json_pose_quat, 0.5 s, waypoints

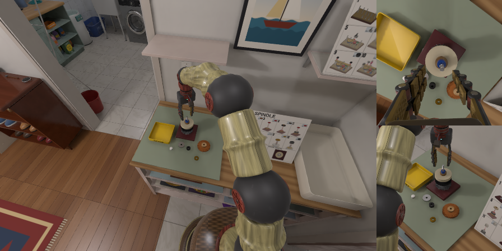R 688 232 1042, -1 0 -100, 40 -92 0, 52. Camera 56 197 1769, 60 2 -80, 4 -100 0
{"arm": {"position": [0.688, 0.232, 1.042], "rotation": [0.000, 0.979, 0.204, -0.004], "gripper": 0.052}}

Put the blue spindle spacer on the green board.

{"arm": {"position": [0.696, 0.229, 1.041], "rotation": [0.002, 0.979, 0.204, 0.000]}}
